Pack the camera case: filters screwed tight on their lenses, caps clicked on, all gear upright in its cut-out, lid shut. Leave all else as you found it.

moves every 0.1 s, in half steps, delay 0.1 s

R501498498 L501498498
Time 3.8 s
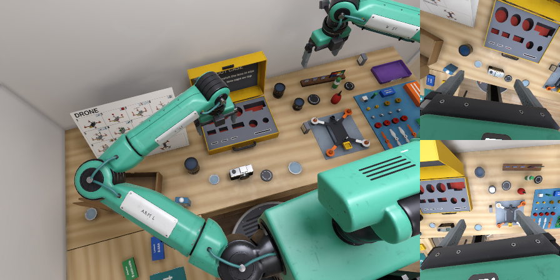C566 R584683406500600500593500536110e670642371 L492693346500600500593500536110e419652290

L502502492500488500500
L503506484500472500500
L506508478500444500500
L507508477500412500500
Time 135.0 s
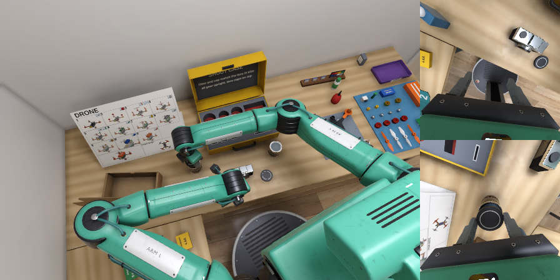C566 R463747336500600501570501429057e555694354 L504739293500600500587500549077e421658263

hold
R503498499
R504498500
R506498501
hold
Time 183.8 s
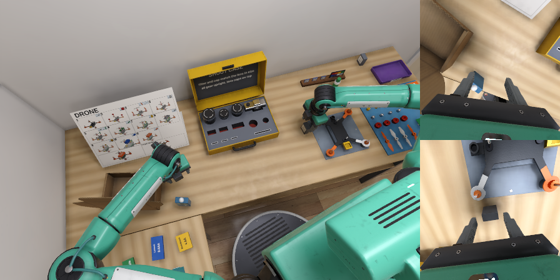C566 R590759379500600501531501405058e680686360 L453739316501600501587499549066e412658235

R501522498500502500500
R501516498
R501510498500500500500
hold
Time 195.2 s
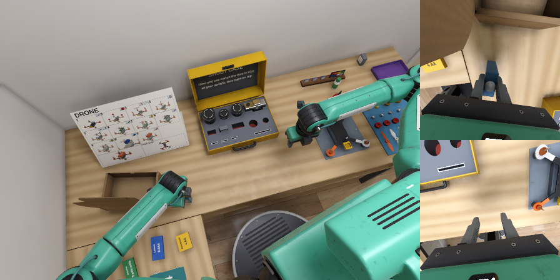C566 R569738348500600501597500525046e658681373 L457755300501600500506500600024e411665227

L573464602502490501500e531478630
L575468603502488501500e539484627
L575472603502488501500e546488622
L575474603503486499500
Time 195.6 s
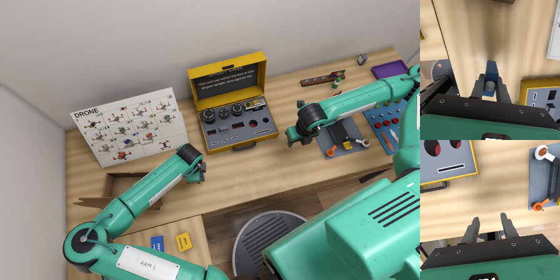C566 R569739349500600501597500525046e658681373 L471747321500600500499500600024e417661253

L575472603501484498500
L575472603500484500500
L573474602502486501500
L574476600502486501500e577496595
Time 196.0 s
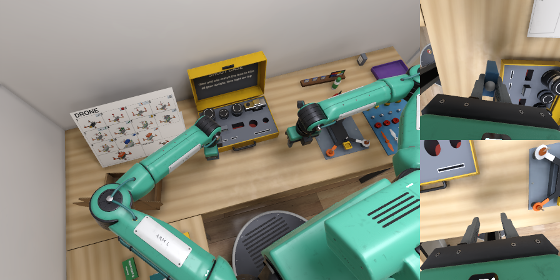C566 R569739348500600501597500525046e658681373 L487742344500600499488501599024e429660276

L574478600503486499500
L573482602503488499500
L571494601502490501500
L563514590502494501500
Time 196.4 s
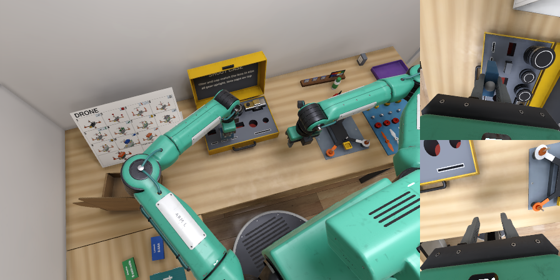C566 R569739348500600501597500525046e658681373 L502738365500600500479501598024e446660295

L552532572502496501500
L527540540
L508534515
L496520500
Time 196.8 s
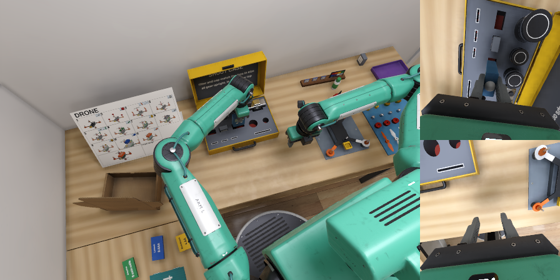C566 R569739349500600501597500525046e658681373 L514743381499600499475501597024e462666307

hold
hold
hold
hold
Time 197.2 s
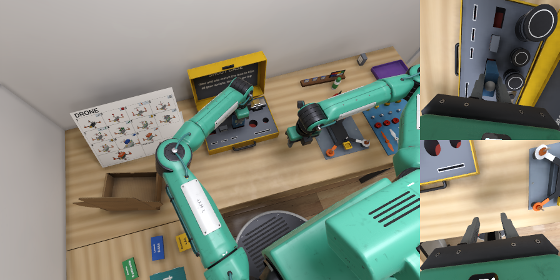C566 R569739348500600501597500525046e658681373 L514746382500600500475500597024e462668307

hold
L497498496
L495498496
hold
hold
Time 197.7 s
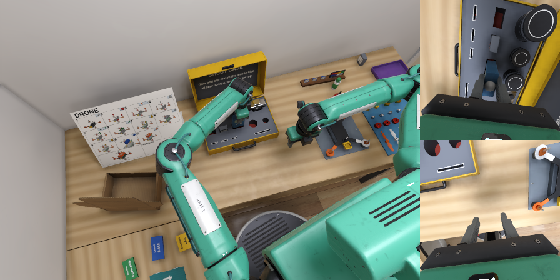C566 R569739348500600501597500525046e658681373 L513746382499600500475500597024e462668307

hold
L500506496
L500514496
L500522496
L499526497
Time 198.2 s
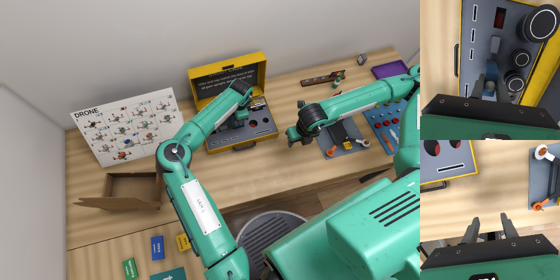C566 R569739348500600501597500525046e658681373 L513748381499600500475500597024e462669307

L499536497
L499542497
L499534497
L499520497
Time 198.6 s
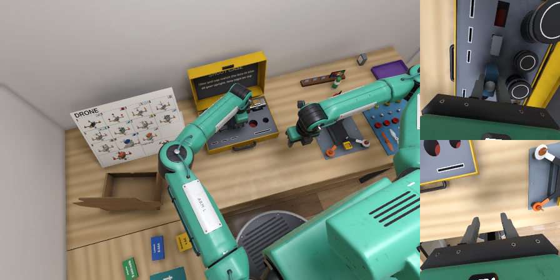C566 R569739348500600501597500525046e658681373 L513756381500600500475500597024e463673308

L499508497
hold
L499498497
hold
L499498497500500500510
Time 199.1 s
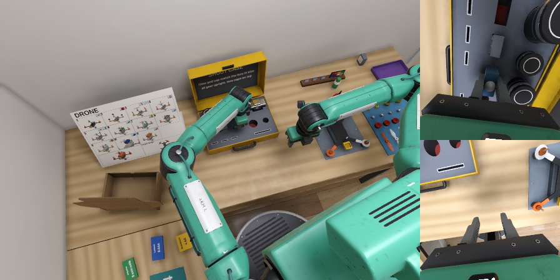C566 R569739348500600501597500525046e658681373 L513759381500600500475500597024e463675308

L499498497500500500508
hold
hold
R501498498500500500509 L500496496
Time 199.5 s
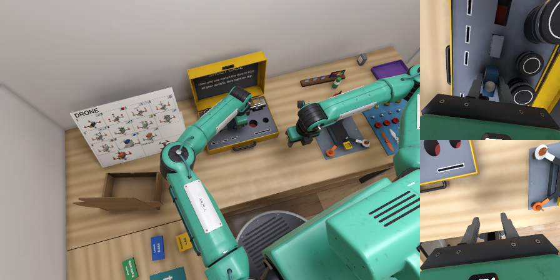C566 R569739348500600501597500525046e658681373 L513759381500600500475500597032e463675308

R513498511 L499484497
R530498530 L499468497
R555498557 L501452498
R574498578 L499444493
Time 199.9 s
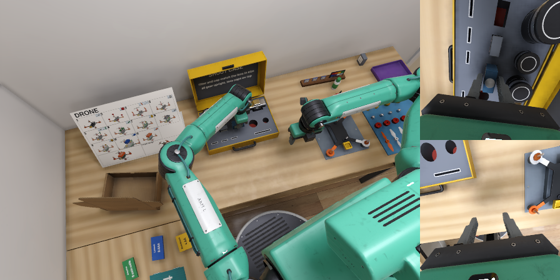C566 R573739353500600500597500525055e663680371 L513755381500600500475500597032e463673308

R585498587 L488442479500502500500e479462488
R584498589 L474446457500508500500
R583496591 L454458429500518500500
R583496591 L440470409498528499500
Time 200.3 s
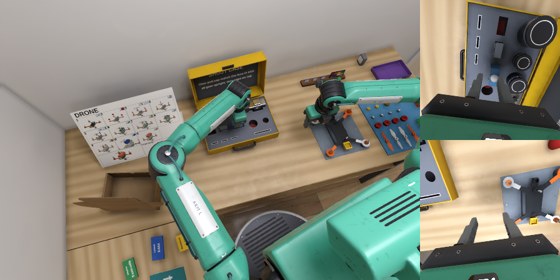C566 R591739372499600500597501525055e681678360 L510744375499600500479500598032e457665304

R583498591e542482463 L432484396498536499500
R583498591 L433490395500542500500
R585500592 L434492393498544499500
R585502590 L435492395498540499500
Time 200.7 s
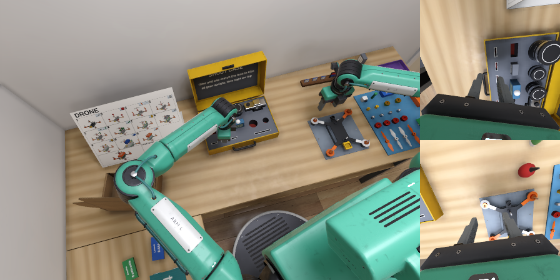C566 R608739392499600500597501525055e691674351 L496740354500600501506499600032e439660289

R585504590 L439494404498532499500
R582510588 L447498417498522499500e451492426
R568522575 L461498439498512499500
R551530556 L476498462
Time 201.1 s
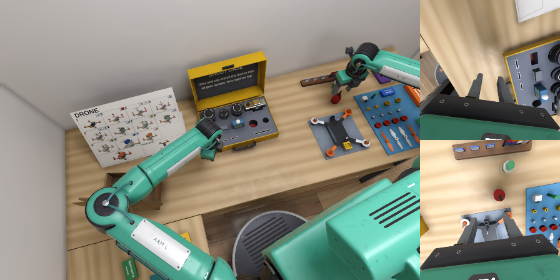C566 R626741411499600500597501525055e695674348 L485739336501600500526500597032e425659271

R528534529 L487498481
R509532509 L495498491
R500518500
R497504496
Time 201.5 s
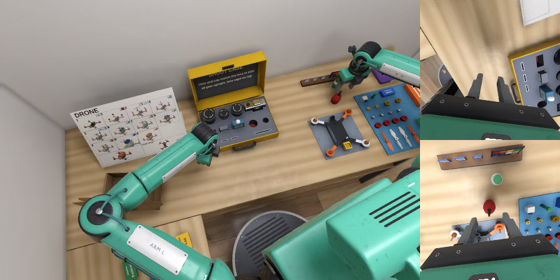C566 R631748417500600500597500525055e694675348 L482739333501600500527500596032e423658266

hold
L499500497
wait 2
R497496496
L501500498
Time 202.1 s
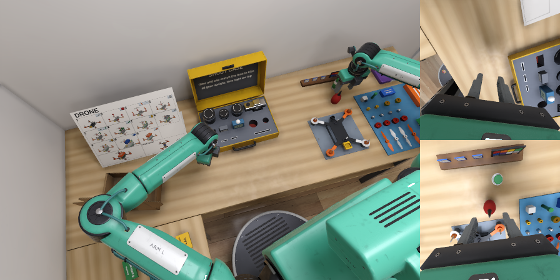C566 R631748417500600500597500525055e694675349 L482739333501600500527500596032e423658266

R497496496
hold
hold
hold
R499514497
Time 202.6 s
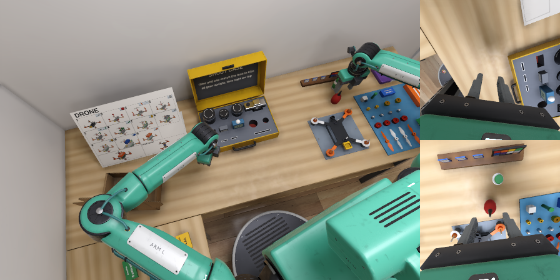C566 R631748417500600500597500525055e694675349 L483739333501600500527500596032e423658266

R501534498
R501548498
R498548499
R499540497
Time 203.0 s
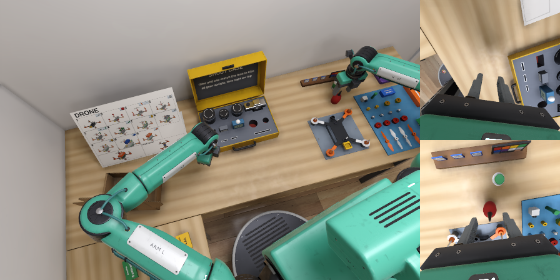C566 R631754417500600500597500525055e693677349 L483739333501600500527500596032e423658266

R501528498
R501518498
R499510497
hold
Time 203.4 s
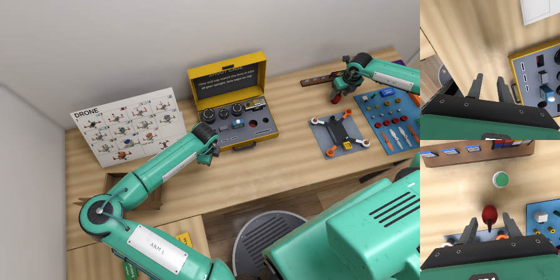C566 R631761417500600500597500525055e692679350 L483739333501600500527500596032e423658266

hold
R499496497502500501460
R499496497502500501460
R499498497500500500460
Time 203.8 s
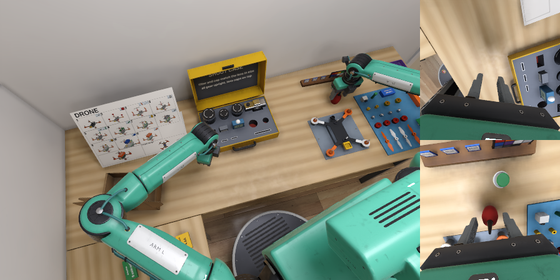C566 R631762417500600500597500525050e692679350 L483739333501600500527500596032e423658266

R499498497501500498468
hold
R499498497500500500500
hold
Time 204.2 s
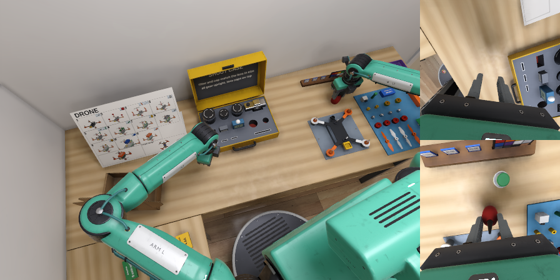C566 R631762417500600501597500525031e692679350 L483739333501600500527500596032e423658266

hold
R492480494
R478464490e494488508
R442454481500496500500
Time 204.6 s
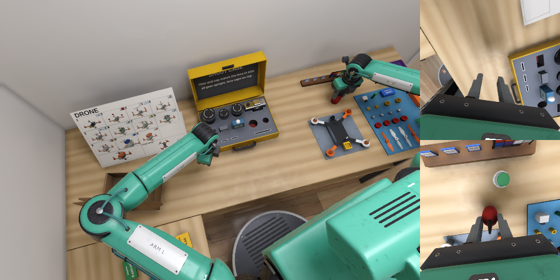C566 R630761417500600500597500525031e692679350 L483739333501600500527500596032e423658266

R408454469500492500500
R386462461500488500500
R380470460500484500500
R378476459500480500500
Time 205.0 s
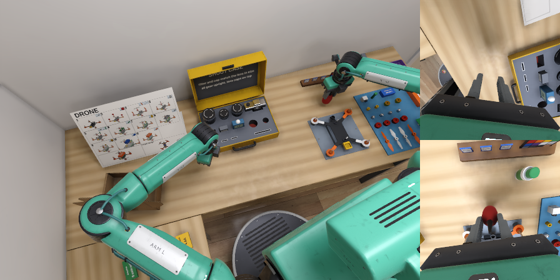C566 R614752411500600501595500530031e687678355 L483739333501600500527500596032e423658266

R378478459500478500500
R378478459500476500500e424506552
R378478459500476500500e418502551
R378478459502474501500
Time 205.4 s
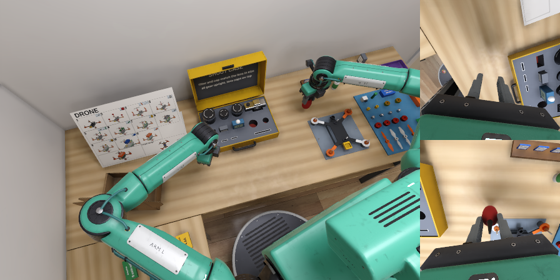C566 R588748403500600501590499545031e673680365 L483739333501600500527500596032e423658266

R379480457502474501500
R379480457500476500500
R380480460500478500500
R378484459499480502500
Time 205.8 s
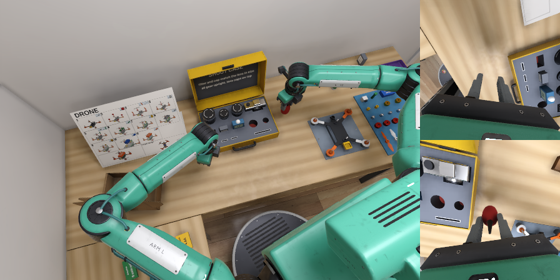C566 R563744395500600501580499560031e654681375 L483739333501600500527500596032e423658266

R381488461499484502500e390500525
R391498463502490501500
R407510467502494501500
R442520477
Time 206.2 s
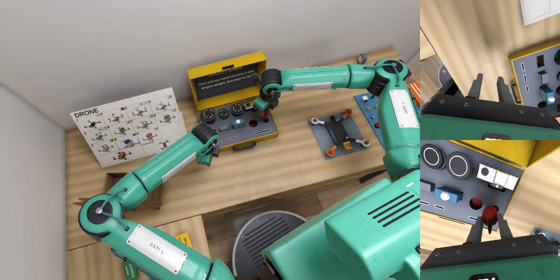C566 R538742387500600501572499569031e631681380 L482739333501600500527500596032e423658266

R476524491
R496516498
R503506499
hold
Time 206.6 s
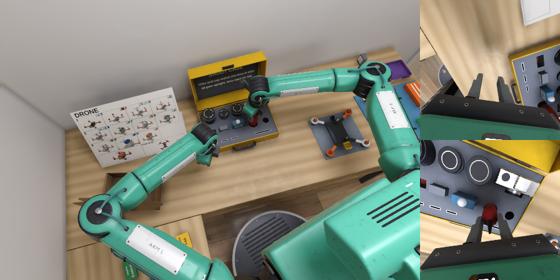C566 R530747384500600501572499570031e623684381 L482739333501600500527500596032e423658266

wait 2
R501498498
hold
R503498499
hold
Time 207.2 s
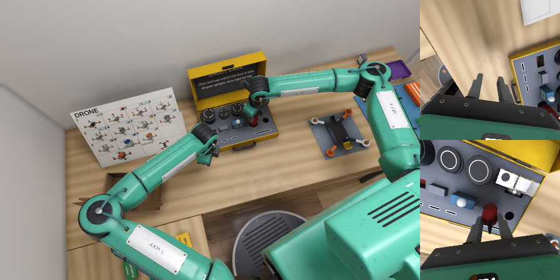C566 R530747384500600501572499570031e623684381 L482739333501600500527500596032e423658266

hold
hold
R502500496505500504500
R504504495509500509500
R504508495
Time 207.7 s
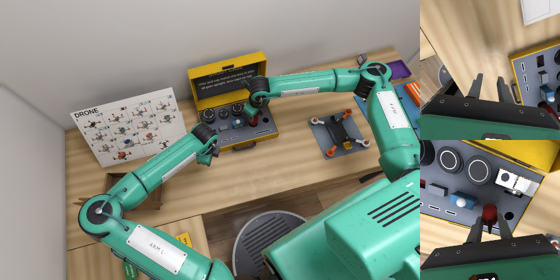C566 R530747384498600502572499570031e624684380 L482739333501600500527500596032e423658266

R504514497
R501522498
R501528498
R501536498
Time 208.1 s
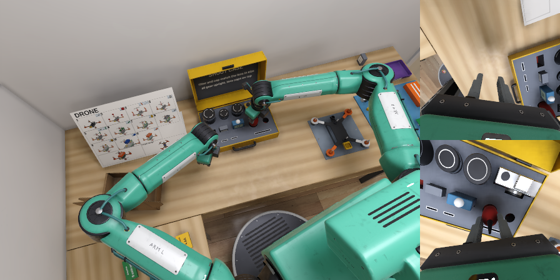C566 R530750384496600505572499570031e626686380 L482739333501600500527500596032e423658266

R501540498
R501532498
R501520498
R501508498
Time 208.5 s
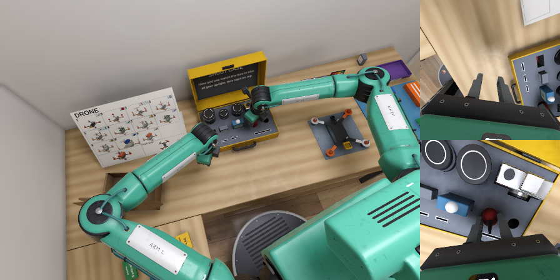C566 R530758384496600505572499570031e625690379 L482739333501600500527500596032e423658266

hold
hold
R501498498502498501512
hold
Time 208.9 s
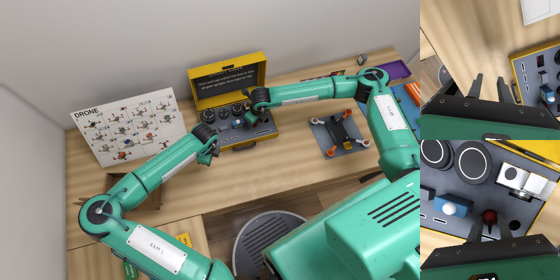C566 R530760384496600505571499570031e625690379 L482739333501600500527500596032e423658266

R501498498500500500500
hold
R501496498
R501482498
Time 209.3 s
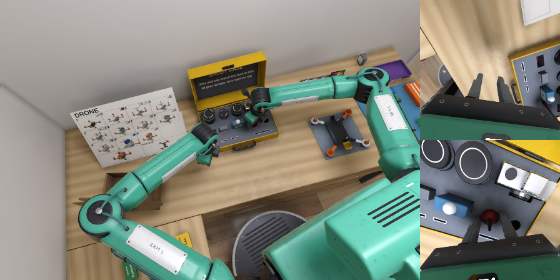C566 R530760384496600506571499570043e625690379 L482739333501600500527500596032e423658266

R504464500
R515444505
R533432514500504500503
R563434530500508500500
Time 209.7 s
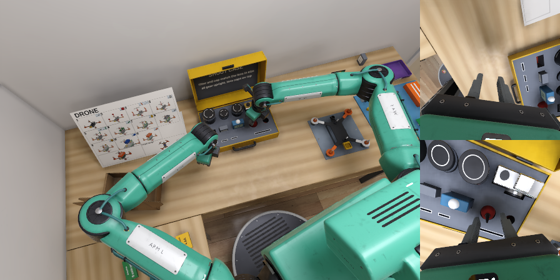C566 R532751385496600506571499570043e627687380 L482739333501600500527500596032e423658266

R591450546498512499500
R609468555498518499500
R613478556498522499500
R614488555498526499500
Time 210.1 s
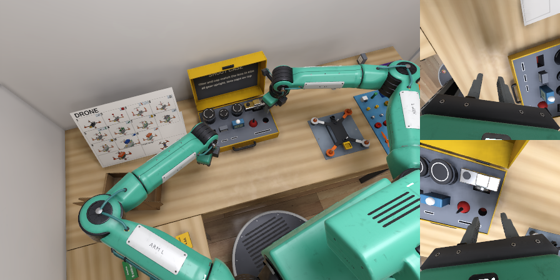C566 R552742395496600505579500562046e643681378 L483739333501600500527500596032e423658266

R612490554499528497500e577486473
R612492554497530496500e571484472
R611492556496532498500
R614494555498534499500
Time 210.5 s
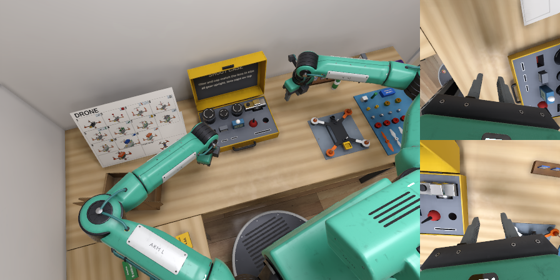C566 R575740407498600504590500544046e662678372 L483739333501600500527500596032e423658266

R614490555498534499500
R614490555498532499500
R611492556498532499500
R611494556498530499500
